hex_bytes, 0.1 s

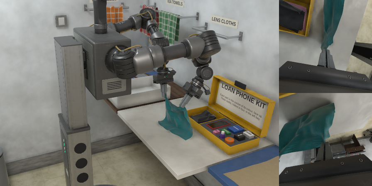R 233 693 1460, -55 79 -26, 44 1 -90, 2. L 149 703 1619, 9 97 -23, -90 -2 -44, 2. Base. Camera 1648, 0 39 92, 100 -1 0

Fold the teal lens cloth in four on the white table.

8728038127FC812803F407EF7AF84E80B800803F35800800800
